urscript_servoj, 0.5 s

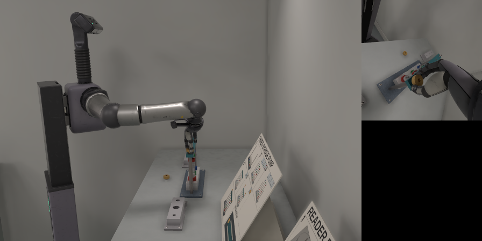R joints 103 96 79 79 -55 -93 -90, 356 -458 190, 0 0 -100, 27 96 0, 23, tips 12 21 104, 20 56 105, 5 57 105, -8 34 55. Torso joints 808. Base. Camera -210 -1712 604, 38 90 -21, 92 -40 -4
servoj([1.8060, 1.6726, 1.3868, 1.3744, -0.9600, -1.6229, -1.5670])
rq_move(183)
set_thumb([0.012, 0.021, 0.104])
set_index([0.020, 0.056, 0.105])
set_middle([0.005, 0.057, 0.105])
set_ring([-0.008, 0.034, 0.055])
set_torso([0.808])
set_base([0.000, 0.000, 0.0000])

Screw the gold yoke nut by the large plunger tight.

servoj([1.7163, 2.0313, 1.5035, 1.9374, -1.4772, -1.0238, -0.2181])
rq_move(235)
set_thumb([0.015, 0.035, 0.101])
set_index([0.019, 0.050, 0.103])
set_middle([0.005, 0.051, 0.103])
set_ring([-0.008, 0.034, 0.051])
